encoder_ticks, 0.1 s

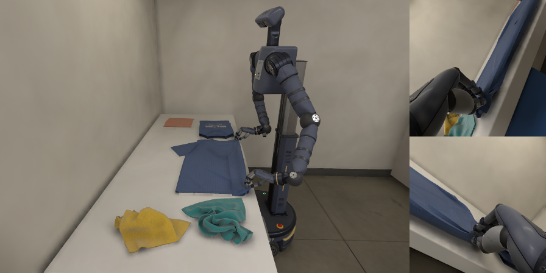R joints -12 24 -85 85 -88 -89 120, 211 -85 835, 66 -6 -75, 74 -6 67, 0, tips 11 37 124, 21 51 126, 3 52 128, -12 47 122, -27 49 109. L joints -28 30 28 54 136 -72 -149, 263 509 835, 67 -6 -74, -55 63 -55, 0, tips 18 -39 125, 22 -54 127, 2 -50 126, -13 -47 122, -28 -49 110. Torso joints 884. Base. Camera 529 1455 1487, -5 -93 -38, -100 5 0
1914,2323,1087,3017,1041,1034,3411,0,11,37,124,21,51,126,3,52,128,-12,47,122,-27,49,109,1725,2395,2366,2659,3599,1228,348,0,18,-39,125,22,-54,127,2,-50,126,-13,-47,122,-28,-49,110,884,0,0,2048

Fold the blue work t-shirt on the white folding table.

1914,2323,1086,3017,1041,1034,3411,0,17,51,117,21,52,124,4,55,124,-13,64,123,-30,63,110,1725,2395,2366,2659,3599,1228,348,0,17,-52,117,20,-49,123,4,-58,124,-14,-62,123,-30,-62,111,884,0,0,2048
